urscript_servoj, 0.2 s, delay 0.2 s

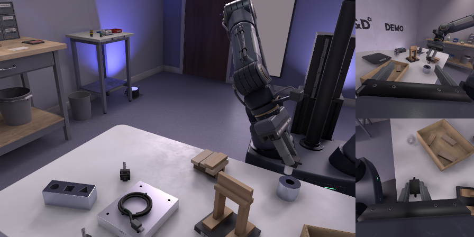R joints 12 7 19 112 16 52 101, 403 -103 116, 14 59 -80, 97 -24 -1, 25. L joints 15 2 -15 125 72 78 45, 387 175 185, 45 -89 -7, -89 -45 0, 110. Torso joints 405. Base. Camera 1050 -164 493, -84 -32 -43, -37 93 3
servoj([0.2050, 0.1153, 0.3391, 1.9565, 0.2827, 0.9130, 1.7658]) # right
rq_move(197) # right
servoj([0.2601, 0.0367, -0.2660, 2.1858, 1.2573, 1.3679, 0.7811]) # left
rq_move(0) # left
set_torso([0.405])
set_base([0.000, 0.000, 0.0000])

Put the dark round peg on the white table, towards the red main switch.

servoj([0.3155, -0.0891, 0.2153, 2.0308, 0.3383, 0.9333, 1.7827]) # right
rq_move(211) # right
servoj([0.2599, 0.0376, -0.2658, 2.1853, 1.2577, 1.3674, 0.7812]) # left
set_base([0.000, 0.000, 0.0001])
